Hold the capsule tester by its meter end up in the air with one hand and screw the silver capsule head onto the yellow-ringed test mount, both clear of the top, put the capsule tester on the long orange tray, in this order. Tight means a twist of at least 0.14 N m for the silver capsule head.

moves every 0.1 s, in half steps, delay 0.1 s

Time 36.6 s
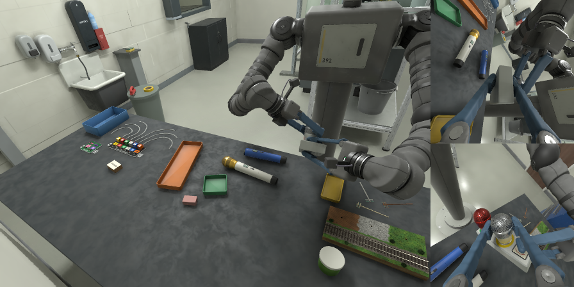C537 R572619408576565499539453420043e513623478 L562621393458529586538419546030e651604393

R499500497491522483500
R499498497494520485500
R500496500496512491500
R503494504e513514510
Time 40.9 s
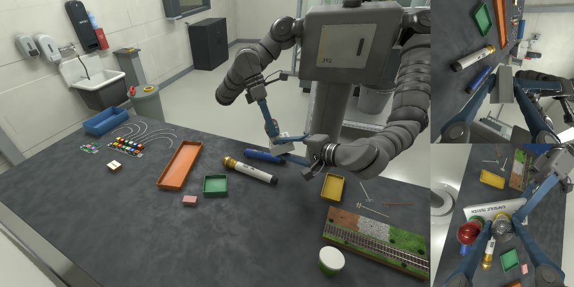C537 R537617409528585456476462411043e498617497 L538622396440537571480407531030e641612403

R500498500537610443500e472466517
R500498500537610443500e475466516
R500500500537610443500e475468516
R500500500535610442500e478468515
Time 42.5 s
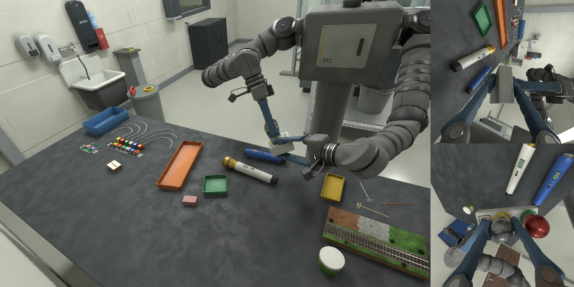C537 R538617409528585456514541590042e485597505 L538622397440537571480407532030e641612403

R500500500
hold
R500500500500500500511
R500500500499498502500
R500500500494488506500
R500500500485456523500
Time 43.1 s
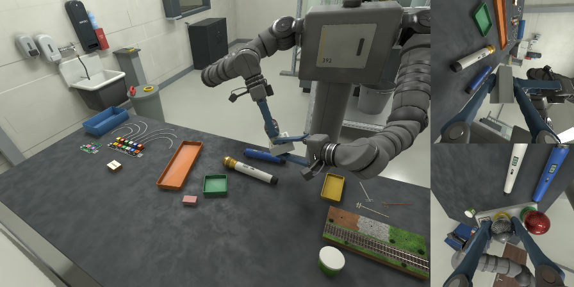C537 R537617409528585456519540590042e484596505 L538622397440537571481407531030e641612403

R500500500472422542500e509520496
R500498500465396554500e514528492
R500500500462386559500e515532490
R500500500463384562500e516530488
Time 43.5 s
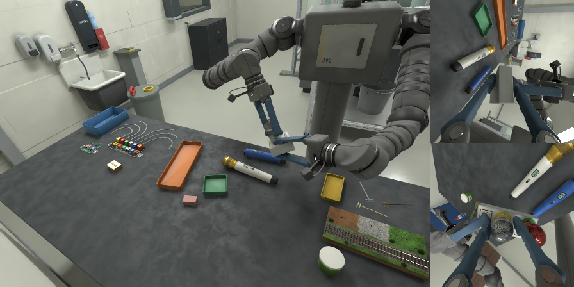C537 R537617409528585456469552580054e486599505 L538622397440536571481407531030e641612403

R500500500463384562500e516528488
R500500500461384561500e516528488
R500500500461384561500e518530489
R500502500461384561500e518530487
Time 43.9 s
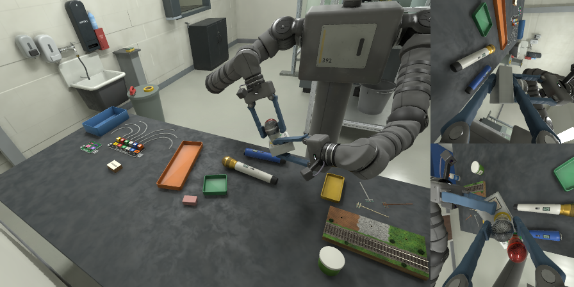C537 R537617409528585456413542524054e488604503 L538622397440537571481407531030e641612403

R502500501463384562500e520532484
R500500500463386562500e523532483 L500498500
R500500500461386561500e523532483
R500500500461384561500e525532484
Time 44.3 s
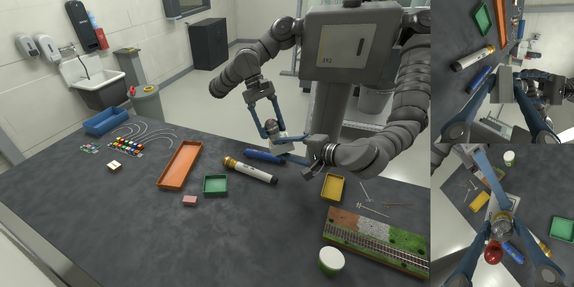C537 R537617409528585456411506454054e492609501 L538622397440537571481407531030e641612403

R500500500463384562500e526532482
R500500500463384562500e530532480
R500500500463386562500e531534478
R500500500461384561500e532534479
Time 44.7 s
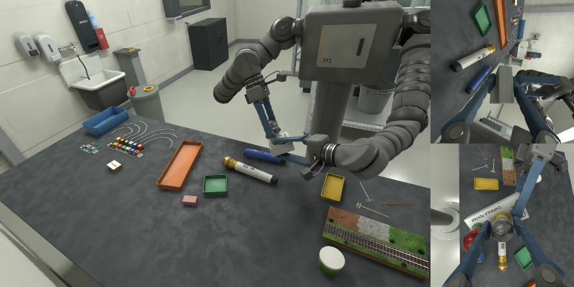C537 R537617409528585456466466412054e496615498 L538622397440537571481407531030e641612403

R500500500461384561500e535534478
R500502500461384561500e535532478
R500500500461386561500e526522482
R502500501463386562500e516512488
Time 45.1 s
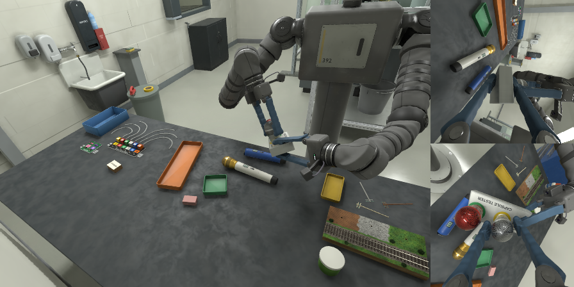C537 R537617409529585456542447426054e502621495 L538622397440537571481407531030e641612403

R502500501463386562500e506504494
R500500500461384561500e498498499
R500500500461384561500e496498503
R500500500461384561500e499498502
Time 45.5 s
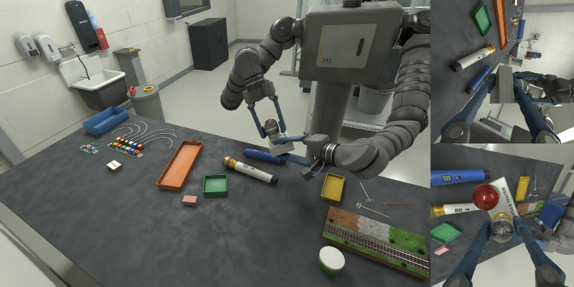C537 R537617409528585456591462485054e504623493 L538622397440537571481407531030e641612403

R500500500461384561500e500500500
R500500500461384561500e511510492
R500500500464390556500e524518486
R502500501475422541500
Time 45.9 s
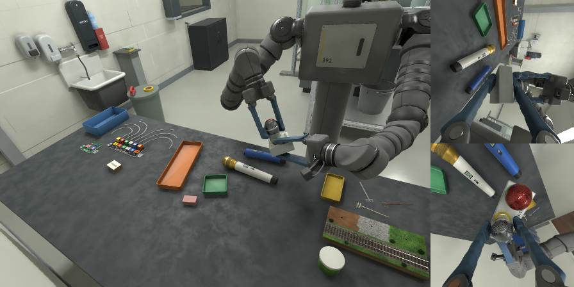C537 R537617409528585456584501554054e504623493 L538622397440537571481407531030e641612403

hold
R500500500
hold
hold
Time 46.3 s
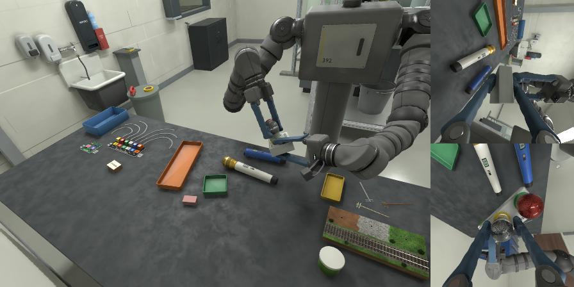C537 R538617409528585456566516573054e507625492 L538622397440537571481407531030e641612403

R500500500501502498484
R500500500502506497500
R500500500506518490500
R500500500512534482500
R500500500520562468500e479484513
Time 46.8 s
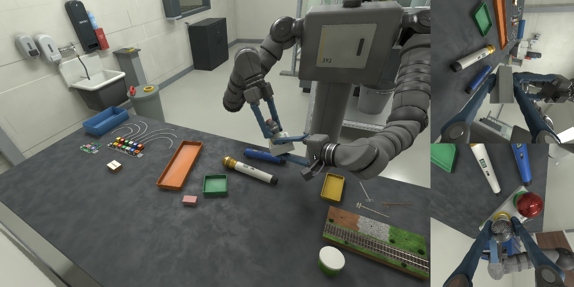C537 R537617409528585456571512569043e507625492 L538622397440537571480407531030e641612403

R500500500528588454500e471476518
R500500500535606446492e467472523
R500500500537612443500e464468523
R500500500538614441500e465466522
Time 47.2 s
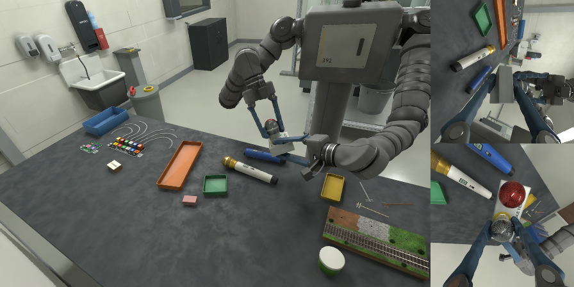C537 R537617409528585456595481525043e503621494 L538622396440537571481407531030e641612403

R500500500538614441500e468468521
R502500501538614441500e468466521
R502500501538614441500e470466520
R502498501536614440500e471466518
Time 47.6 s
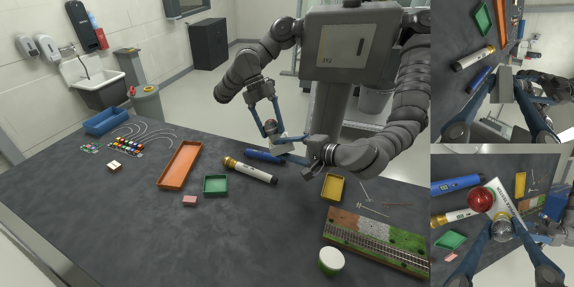C537 R537618409528585456575452455043e497615498 L538623396440537571481407531030e641612403

R500500500536614440500e474468518
R500500500536614440500e477468517
R500500500538612441500e479468513
R500500500538612441500e480470512
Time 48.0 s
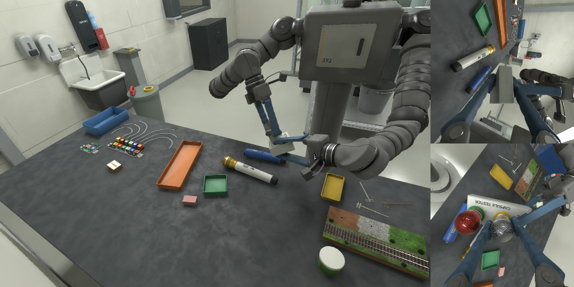C537 R537618409528585456510452413042e492610501 L538622396440537571481407532030e641612403

R500500500538614441500e482470513
R500500500536614440500e482470513
R500498500536614440500e482472511
R500498500536614440500e485472510
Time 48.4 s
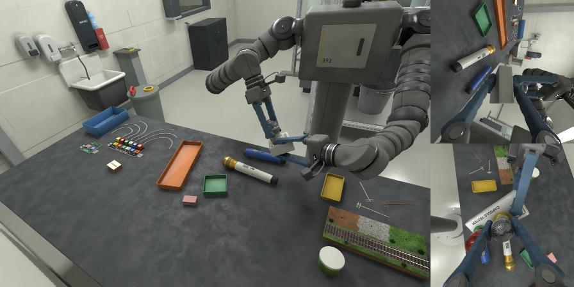C537 R537618409528585456439481423042e488604503 L538622396440537571481407532030e641612403

R500500500538614441500e486472508
R500500500538614441500e486472508
R500500500538614441500e487474507
R500500500538614441500e489474508
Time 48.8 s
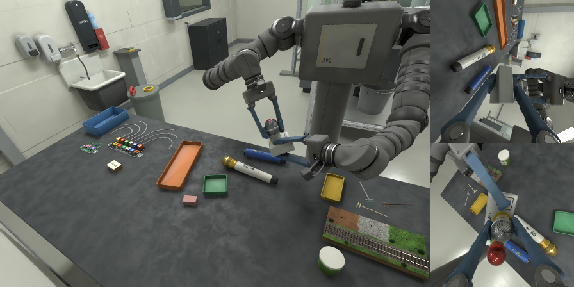C537 R537618409528585456404521480042e486599505 L538622396440536571481407531030e640612403

R501500498538614441500e490476506
R500500500536614440500e489476508
R500500500536614440500e490478506
R500500500536614440500e492478507
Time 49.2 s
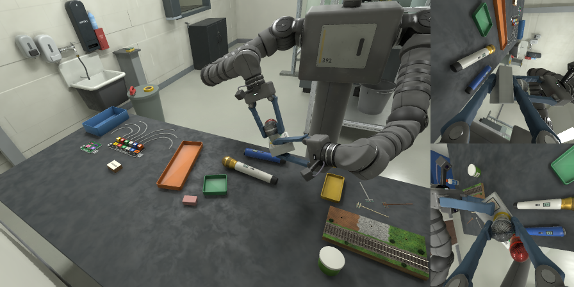C537 R538618409528585456428549549042e484595506 L538622396440537571481407531030e641612403

R500498500536614440500e493478505
R501500498536614440500e493480505
R500500500534606443500e493482505
R500500500524576461500
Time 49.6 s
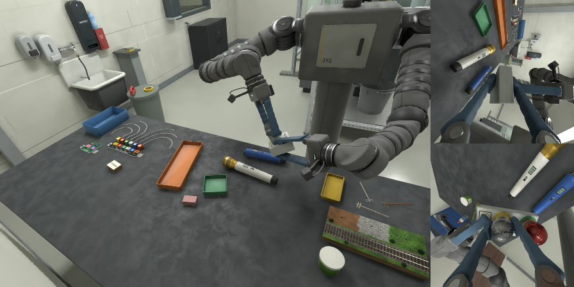C537 R538618409528585456495547588042e482591507 L538622396440537571481407532030e641612403

hold
hold
R500500500501502498504
hold
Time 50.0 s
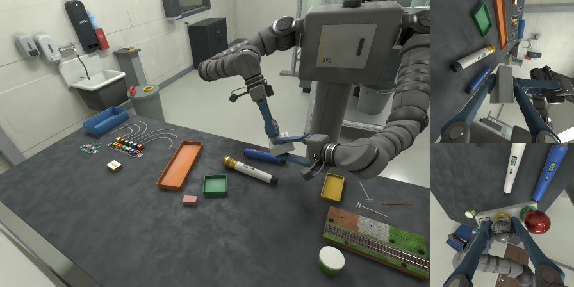C537 R538618409528585456522539589042e482589507 L538622397440537571481407531030e641612403

hold
hold
hold
hold
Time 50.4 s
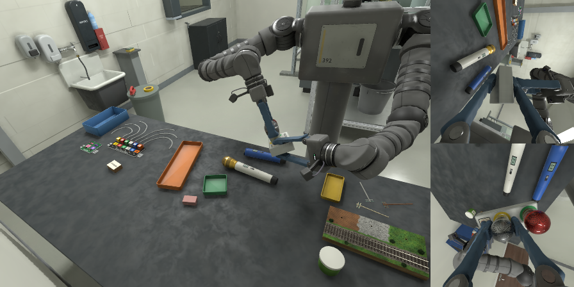C537 R538618409528585456523538590043e482589507 L538622397440537571480407531030e641612403

hold
R500500500499498502511
R500500500494488506500
R500500500485456523500
R500500500474420543500
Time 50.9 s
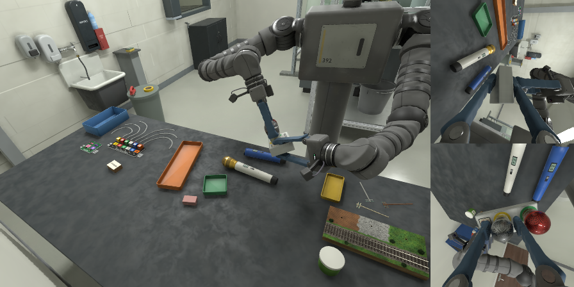C537 R537618409528585456521539590054e482590507 L538622397440537571481407531030e641612403

R501500498465396554500
R502500501462386559500e508524493
R500500500462386559500e510526494
R500500500463384562500e511526492
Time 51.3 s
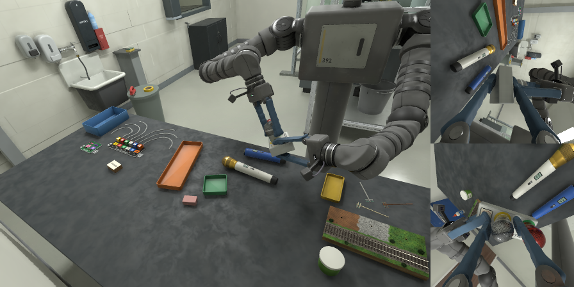C537 R538618409528585456462552576054e483592507 L538622397440537571481407531030e641612403

R500500500463384562500e510524490
R500500500461384561500e511524492
R500500500461384561500e511526492
R502500501461384561500e514526492
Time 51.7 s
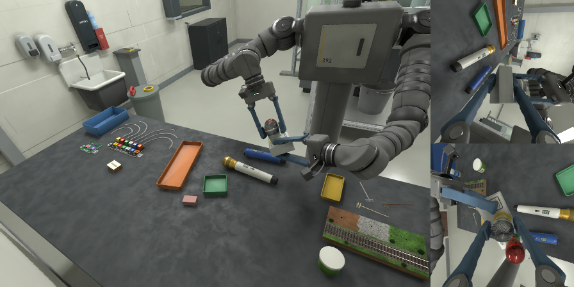C537 R537618409528585456410539518054e484597506 L538622396440537571481407531030e641612403

R500500500461386561500e513526489
R502500501463386562500e515526490
R500500500463386562500e516528488
R500500500463384562500e516528488
